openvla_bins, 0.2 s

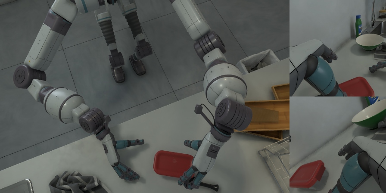R -29 263 973, 89 29 35, -16 92 -35, 119, tips 22 -14 152, 30 130 154, -3 132 154. L 147 235 825, -37 40 84, 18 -86 49, 119, tips 21 14 152, 30 -128 154, 6 -130 154. Camera 1048, 0 -36 -93

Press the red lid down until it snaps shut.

127 128 127 128 128 128 255 128 128 128 128 128 128 133 128 129 128 128 128 128 128 128 255 128 128 128 128 128 128 128 128 128
